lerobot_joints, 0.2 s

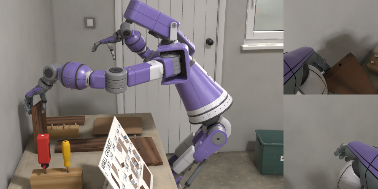R joints 74 54 -11 126 41 -105 42, 516 -322 323, 24 -7 -97, 93 -26 25, 96, tips 15 -27 114, 21 120 115, 4 121 116, -13 122 112. L joints 112 53 -77 67 80 -58 6, 670 361 196, 0 0 -100, -99 14 0, 33, tips 15 -23 124, 21 -71 125, 4 -71 125, -13 -72 122. Torso joints 390. Base. Camera -45 1969 791, 13 -95 -29, -99 -14 -1
{"right_j1.pos": 74.3, "right_j2.pos": 53.8, "right_j3.pos": -10.9, "right_j4.pos": 125.9, "right_j5.pos": 40.8, "right_j6.pos": -104.8, "right_j7.pos": 42.3, "right_grip.pos": 100, "right_thumb_x.pos": 15.2, "right_thumb_y.pos": -27.5, "right_thumb_z.pos": 114.5, "right_index_x.pos": 21.3, "right_index_y.pos": 120.3, "right_index_z.pos": 114.7, "right_middle_x.pos": 4.3, "right_middle_y.pos": 121.2, "right_middle_z.pos": 116.2, "right_ring_x.pos": -12.8, "right_ring_y.pos": 122.4, "right_ring_z.pos": 112.0, "left_j1.pos": 112.2, "left_j2.pos": 53.0, "left_j3.pos": -77.3, "left_j4.pos": 66.6, "left_j5.pos": 79.6, "left_j6.pos": -58.0, "left_j7.pos": 5.8, "left_grip.pos": 34, "left_thumb_x.pos": 15.4, "left_thumb_y.pos": -23.1, "left_thumb_z.pos": 124.3, "left_index_x.pos": 20.8, "left_index_y.pos": -70.8, "left_index_z.pos": 125.3, "left_middle_x.pos": 4.0, "left_middle_y.pos": -71.2, "left_middle_z.pos": 125.4, "left_ring_x.pos": -12.6, "left_ring_y.pos": -71.9, "left_ring_z.pos": 121.7, "t1.pos": 389.6, "forward.pos": 0.0, "left.pos": 0.0, "turn_left.pos": 0.0}

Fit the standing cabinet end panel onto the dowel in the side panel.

{"right_j1.pos": 74.3, "right_j2.pos": 53.9, "right_j3.pos": -10.9, "right_j4.pos": 125.9, "right_j5.pos": 40.8, "right_j6.pos": -104.8, "right_j7.pos": 42.3, "right_grip.pos": 100, "right_thumb_x.pos": 15.2, "right_thumb_y.pos": -27.5, "right_thumb_z.pos": 114.5, "right_index_x.pos": 21.2, "right_index_y.pos": 120.3, "right_index_z.pos": 114.4, "right_middle_x.pos": 4.3, "right_middle_y.pos": 120.5, "right_middle_z.pos": 115.8, "right_ring_x.pos": -12.7, "right_ring_y.pos": 123.0, "right_ring_z.pos": 111.3, "left_j1.pos": 109.4, "left_j2.pos": 52.9, "left_j3.pos": -77.2, "left_j4.pos": 66.5, "left_j5.pos": 78.9, "left_j6.pos": -55.3, "left_j7.pos": 5.9, "left_grip.pos": 36, "left_thumb_x.pos": 15.5, "left_thumb_y.pos": -22.1, "left_thumb_z.pos": 124.5, "left_index_x.pos": 20.8, "left_index_y.pos": -71.2, "left_index_z.pos": 125.4, "left_middle_x.pos": 4.0, "left_middle_y.pos": -70.7, "left_middle_z.pos": 125.0, "left_ring_x.pos": -12.6, "left_ring_y.pos": -71.7, "left_ring_z.pos": 121.7, "t1.pos": 389.6, "forward.pos": -0.2, "left.pos": -0.2, "turn_left.pos": 0.0}
